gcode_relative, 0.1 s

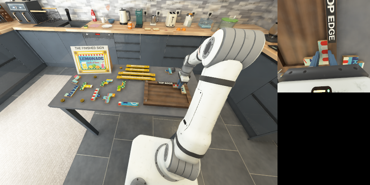R 579 -87 40, 0 0 -100, 100 6 0, 28. Base. Head 9 50. Camera -1 162 594, 63 10 -77, 15 -99 0

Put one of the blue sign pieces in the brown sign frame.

G91 G1 X0.0 Y0.0 Z0.0 A0.0 B0.0 C0.0 S43.6
